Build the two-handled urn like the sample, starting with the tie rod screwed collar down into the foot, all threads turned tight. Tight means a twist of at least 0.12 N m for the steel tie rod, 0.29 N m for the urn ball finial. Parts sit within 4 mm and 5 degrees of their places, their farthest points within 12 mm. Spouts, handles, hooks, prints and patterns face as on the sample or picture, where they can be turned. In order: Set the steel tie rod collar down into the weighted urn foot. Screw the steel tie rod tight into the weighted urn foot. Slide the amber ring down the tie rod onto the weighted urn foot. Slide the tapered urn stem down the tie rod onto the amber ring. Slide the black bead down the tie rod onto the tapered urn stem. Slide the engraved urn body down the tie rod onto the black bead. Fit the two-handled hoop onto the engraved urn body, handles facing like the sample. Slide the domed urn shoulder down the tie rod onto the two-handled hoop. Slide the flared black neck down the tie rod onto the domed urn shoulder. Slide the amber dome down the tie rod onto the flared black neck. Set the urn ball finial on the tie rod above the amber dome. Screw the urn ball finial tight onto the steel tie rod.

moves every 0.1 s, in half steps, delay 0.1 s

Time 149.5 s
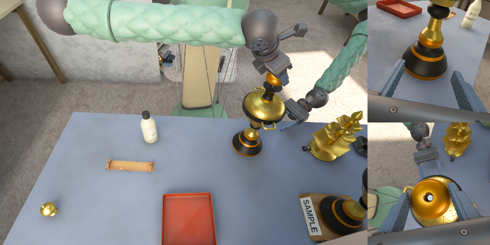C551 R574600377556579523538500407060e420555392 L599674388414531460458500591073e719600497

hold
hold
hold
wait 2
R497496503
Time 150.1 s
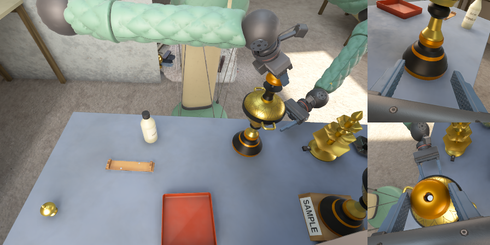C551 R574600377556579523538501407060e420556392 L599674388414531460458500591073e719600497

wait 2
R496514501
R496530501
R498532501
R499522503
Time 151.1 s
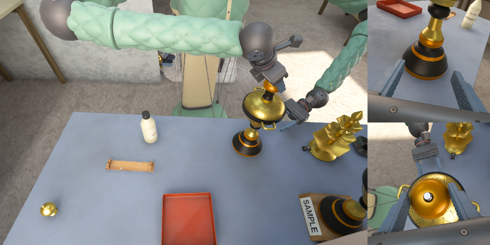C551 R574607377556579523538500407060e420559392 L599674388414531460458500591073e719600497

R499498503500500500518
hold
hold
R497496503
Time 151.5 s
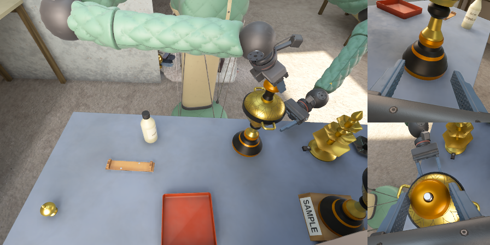C551 R574607377556579523538500407072e420559392 L599674388414531460458500591073e719600497

R497496503499500498503
hold
R494494500
R474486492e491498505
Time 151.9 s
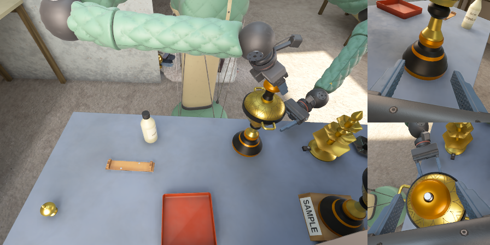C551 R574607377557579523538500407081e419560392 L599674388414531460458500591073e719600497

R453478484e472494511
R443474481e468496517
R441478482501500502500
R440482478496496506500
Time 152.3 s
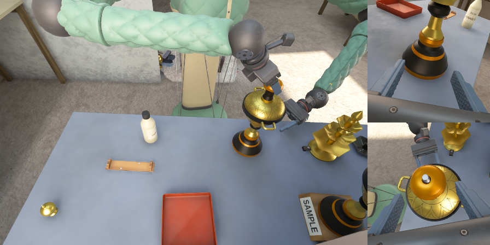C551 R567605374557579523538500407081e413558396 L599674388414531460458500591073e719600497

R436508479489492510486
R423514471487490511500
R405520466489490510500e459500524
R398526464490490509500e455502530
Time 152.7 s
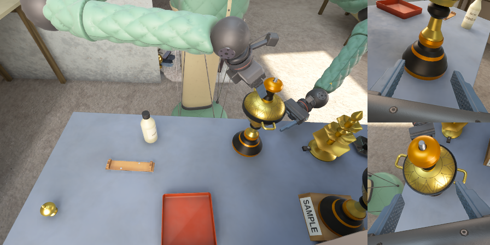C551 R551604368551584520542497409075e405556400 L599674388414531460458499591073e718599497

R393526464492492509500e455508530
R395526463492492509500e458508531
R395536463492492509500e461516530
R399528462494494506500e465506528
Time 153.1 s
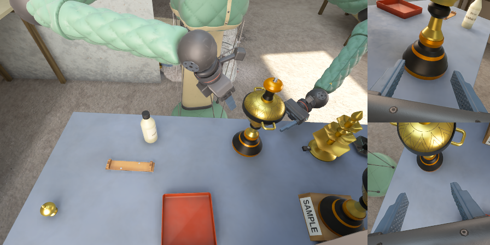C551 R529611359544588518548494413067e393557409 L599674389414531460458499591073e719600497

R400534464494494506500e467512528
R402528465494494506500e471512527
R400530466494494508500e476510523
R398530464494494506500e478510522
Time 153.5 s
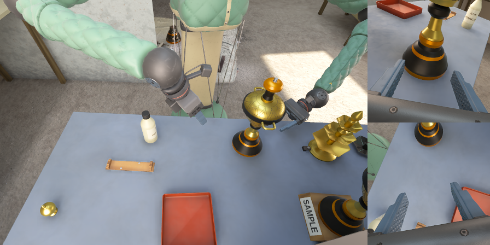C551 R507618351539591516553492416067e383558417 L599674388414531460458499591073e719600497

R400534464496496506500e478508522
R398534464496496506500
R400532466494494506500
R399532464494494508500
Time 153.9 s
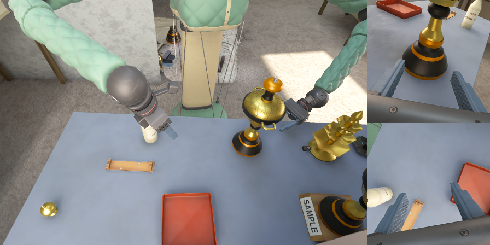C551 R485625342534593514557492418067e376559424 L599674388414531460458500591073e719600497

R402532465496496508500
R401532463496494506500e496508506
R400534464496494506500e499506503
R402534465494494506500
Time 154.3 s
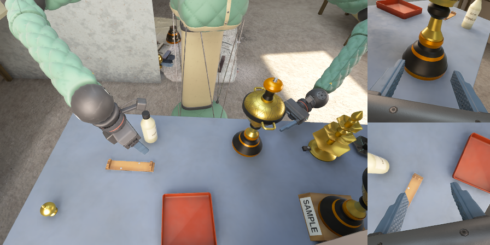C551 R463633334529595512561492421067e372561429 L599674388414531460458500591073e719600497

R402534465494494508500
R400534466496494508500
R402534465496494506500
R400536466494496506500e509510489
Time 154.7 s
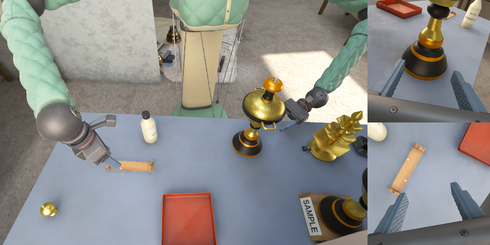C551 R441641326525596511565492424067e370563431 L599674388414531460458500591073e719600497

R405532466494496508500
R406532464494494508500
R404536464494492508500
R404536464494492508500
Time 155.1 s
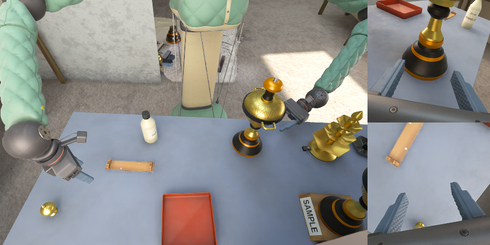C551 R419650317520598508568492427067e370565431 L599674388414531460458500591073e719600497

R404538464495492510500
R406538466495492510500
R407540468493492511500e535520461
R411542466492490513500
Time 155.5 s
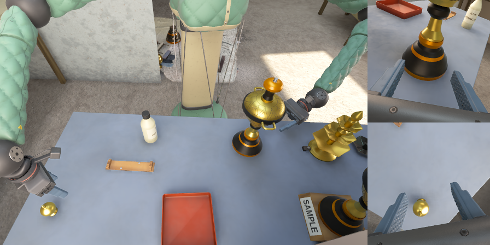C551 R400658310514599506573494431067e374569428 L599674388414531460458500591073e719600497

R418540468492488515500
R440536478494488513500
R468526487494490513500
R489514497
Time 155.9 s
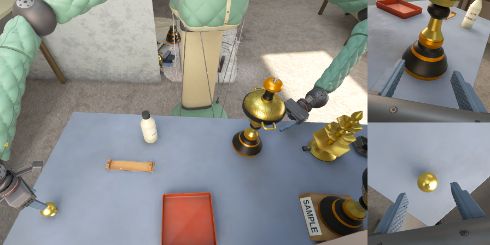C551 R380669302504600502579498439067e379573423 L599674388414531460458500591073e719600497

hold
hold
R503494501
R503500501
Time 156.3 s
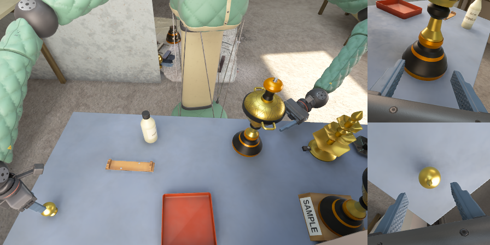C551 R378671302500600501580500440067e379574422 L599674388414531460458500591073e719600498

R503520501
R504542501498498501500
R505558503
R501562504
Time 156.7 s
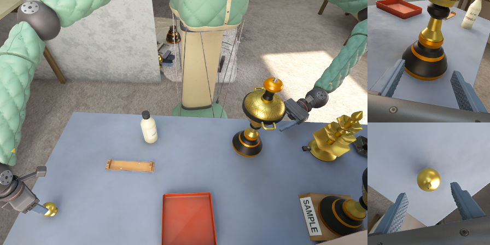C551 R378675302500600500580500440067e381576421 L599674388414531460458500591073e719600497

R503554503
R503540503
R501526504499500503500
R503516503
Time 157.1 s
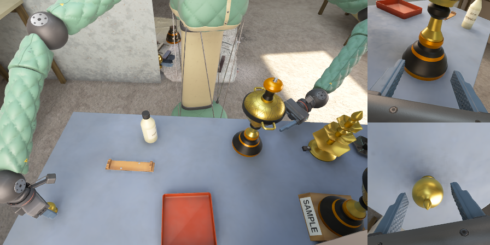C551 R378689302500600500581500441067e385583419 L599674388414531460458500591073e719600497

R503506501
hold
hold
hold
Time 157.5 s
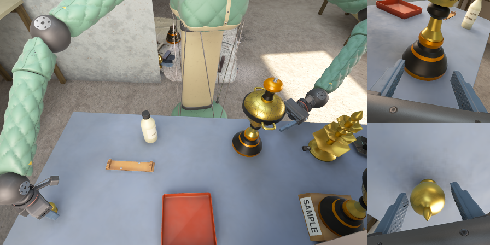C551 R378692301499600500581500441067e387585418 L599674388414531460458500591073e719600498

hold
R501494504
R503494503
R505494503
R505494503
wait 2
R501494504500500500460
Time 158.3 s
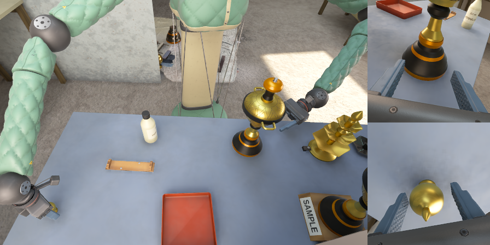C551 R379692301499600500581500441067e387585418 L599674388414531460458500591073e719600498

R501494504500500500460
R501496504500500500460
R503496501500500500490
R503496501500500500490
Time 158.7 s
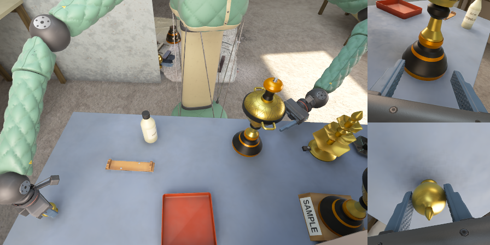C551 R379692302499600500581500441047e386585418 L599674388414531460458500591073e719600497

R503496501500500500490
hold
hold
R501496504
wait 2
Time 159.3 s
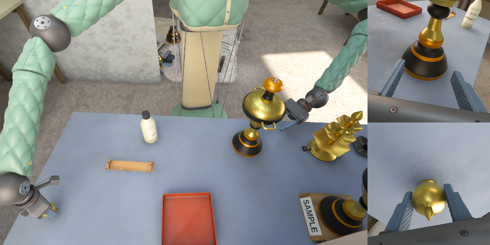C551 R379692302499600500581500441047e387585418 L599674388414531460458500591073e719600497

R512480504 L479502492
R526462508500498500500 L456506481
R548446511500492500500 L439508474
R570436519500486500500 L433508470
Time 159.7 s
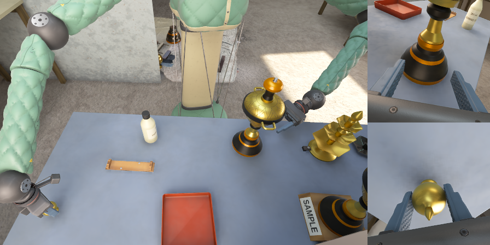C551 R381689302499600500581500441047e384582420 L594675386414531460458499591073e717602494

R583434523500482500500e488466502 L430508468498500501500
R590438523500480500500e496470495 L436508473
R595440521500476500500e502478493 L444508476
R594444524499474498500e504482492 L456504481
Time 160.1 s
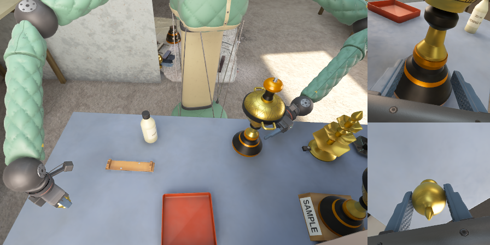C551 R398676306499600499588501452047e378574423 L579677379413531460458500591073e710609482

R592448524501476497500 L471504489
R598446522502478499500 L479502492
R599448524500478500500 L491506497
R599448524500480500500 L498510501
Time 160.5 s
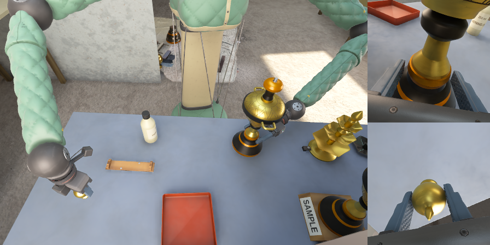C551 R418666311500600500595500469047e377568424 L571679375414531460458500591073e705611476

R597448525500480500500 L501510504
R599450524500480500500e525486473 L503512503
R594452524502482499500e528484470 L503514503
R594454524502482499500
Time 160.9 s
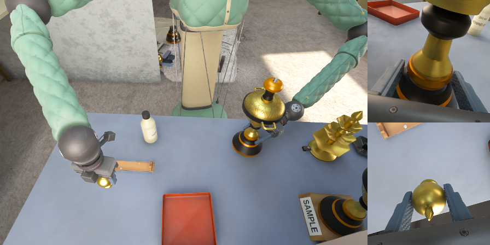C551 R439655316500600499599500484047e378565422 L571680375413530460458500591073e704614476

R595454521500482500500
R598454522500482500500 L501516504
R597452525500482500500
R593452526500482500500e539484464
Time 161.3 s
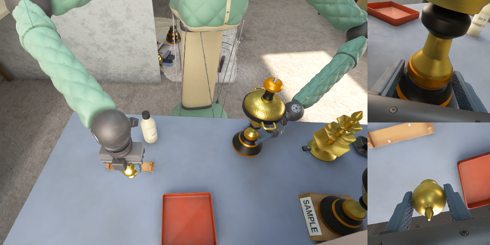C551 R458647320500600499600500496047e383562417 L571680375413529460458500591073e704615476

R597452527500482500500
R595454525502482499500
R595456525502482499500
R593456526500482500500
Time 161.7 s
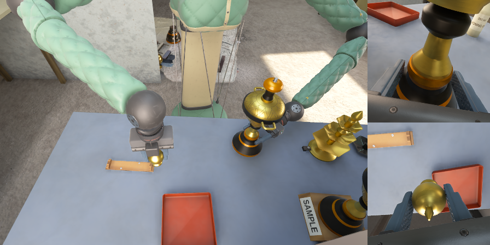C551 R479637325500600499600500510047e390558411 L571680375413528460458500591073e704615477

R594454528500482500500
R594454528499484498500e554480461
R596454529499482498500e558482460
R594454528500482500500e563488460
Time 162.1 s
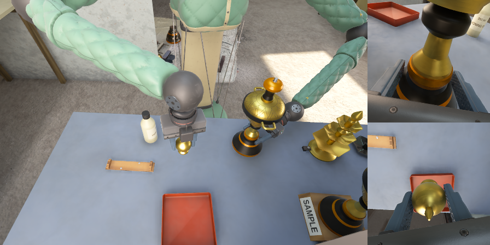C551 R502627331500600499597500525047e399554404 L571680375413528460458500591073e704615477

R594454530500482500500e563488462
R594454530500480500500e566484463
R592456531500480500500e566484465
R593454532500480500500
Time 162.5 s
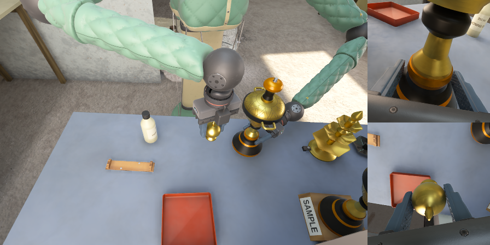C551 R523618337500600499592500538047e411550397 L571680375413528460458500591073e704615477

R591454533500480500500
R590458537500478500500
R590456537500478500500
R587456539499478498500
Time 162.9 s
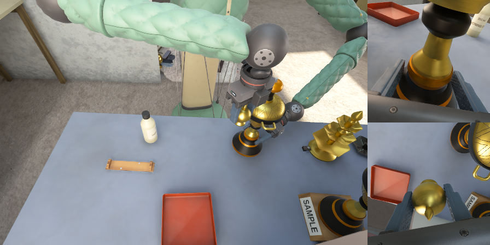C551 R541610344500600499586501551047e426546390 L571680375413528460458500591073e704615477

R585456541499474498500e575480477
R585456548502470499500
R578458552502468499500
R569460557500466500500
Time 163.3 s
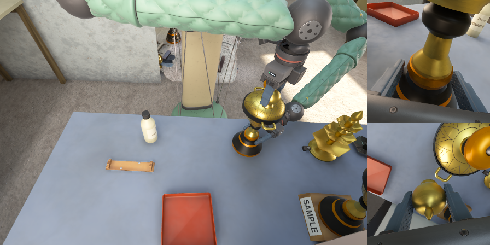C551 R563600354500600500573500568047e441541385 L571680375413528460458500591073e704615477

R549466558500466500500
R530476558499466498500
R509486546499474498500
R496490531500482500500
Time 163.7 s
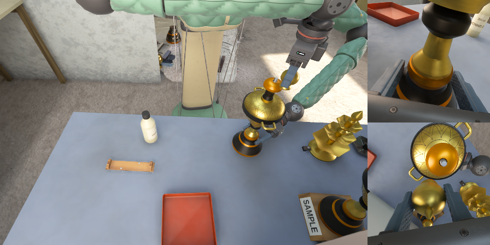C551 R575594366500600499553500585047e449538384 L571680375413528460458500591073e704615476

hold
hold
R499498503
hold
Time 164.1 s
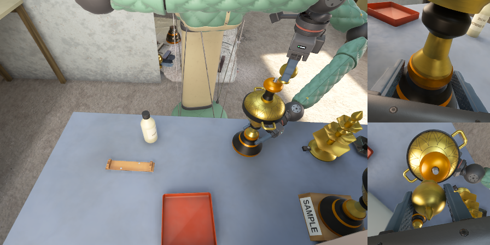C551 R575593370500600499546500589047e449538384 L571680375413528460458500591073e704615476

hold
hold
R496498501
R494498500
R494498500
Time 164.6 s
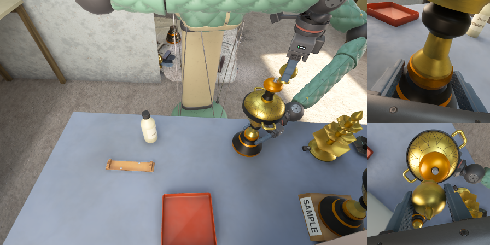C551 R575593370500600499546500589047e449538384 L571680375413528460458500591073e704615476

hold
hold
R490496520
R485498537
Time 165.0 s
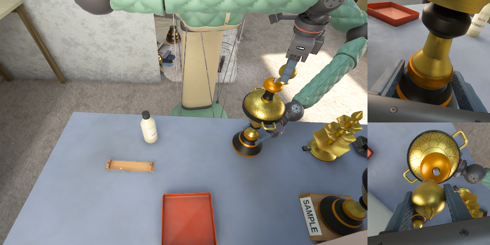C551 R574593370500600499546500589047e449538384 L571680375413528460458500591073e704615476

R485502532
R490506522e496506499
R495510510e504506499
R497510505
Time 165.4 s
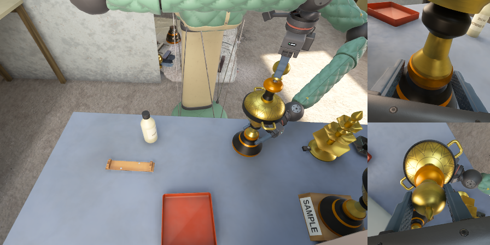C551 R572595376500600499546501589047e446538384 L571680375413528460458500591073e704615476

R499512503
R499510503
hold
hold
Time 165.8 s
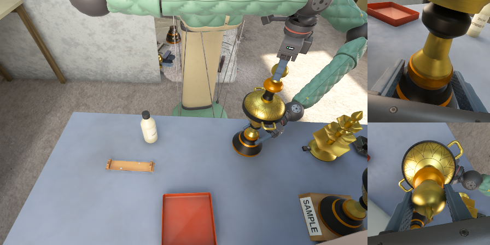C551 R572597376500600500546500589047e446539384 L571680375413528460458500591073e704615476

R498502501500498500500
hold
hold
R498502501500516500500
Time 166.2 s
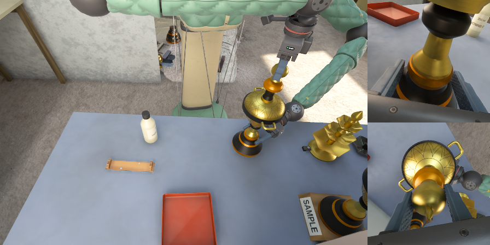C551 R572597376500600500545500589047e446540384 L571680375413528460458500591073e704615476

R498502501500536500500
R498502501500566500500
R498502501500592500500e504496499
R498502501499604498500
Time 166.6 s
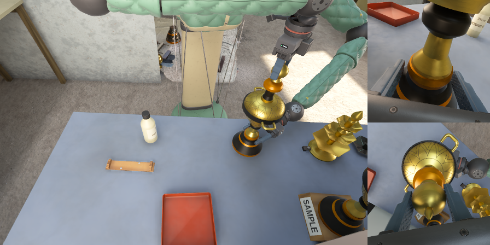C551 R572597376500600500574500567047e446539384 L571680375413528460458500591073e704615476

R496502501499608498500
R496502501499606498500e506496500
R498502501499606498500
R496502499499606498500
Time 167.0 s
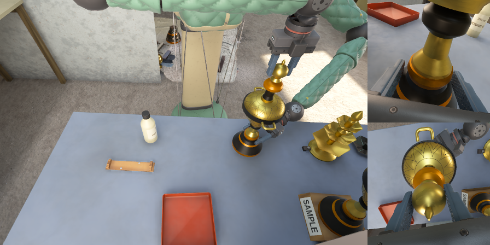C551 R572597376500600500600500494047e446536384 L571680375413528460458500591073e704615476

R496502499499606498500e506492500
R496502499499606498500
R496502499499608498500
R494502500499606498500e506494500 L503516503503500495497
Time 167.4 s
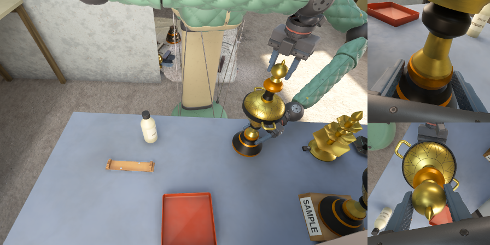C551 R573597376500600500566500424047e447534385 L571680375413528460458500591073e704615476

R494502502499608498500 L503516503503500495509
R494502502499608498500
R494502502499606498500e504490501
R494502502499606498500
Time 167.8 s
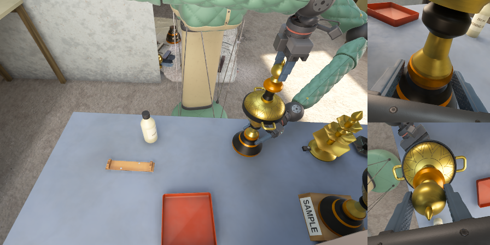C551 R573597376500600500491500400047e447531385 L571680375412528460459500591073e704615476

R492502503499606498500
R493502504500606500500e504492501
R495502504500604500500e509486501
R495502504500608500500
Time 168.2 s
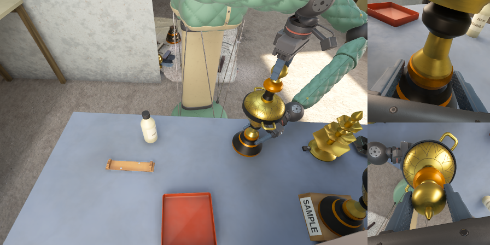C551 R573597376500600500423500436047e447527386 L571680375412528460459500591073e704615476

R495502504500608500500
R495502504500606500500
R496502506500608500500e507484502
R496502506500606500500
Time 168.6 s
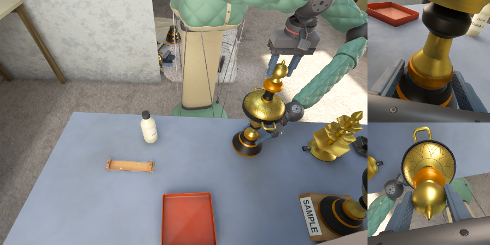C551 R572597375500600500400500502047e448523387 L571680375413528460459500591073e704615476

R496502506500608500500
R497502505500604500500e511482503
R497502505500602500500
R497502505500588500500
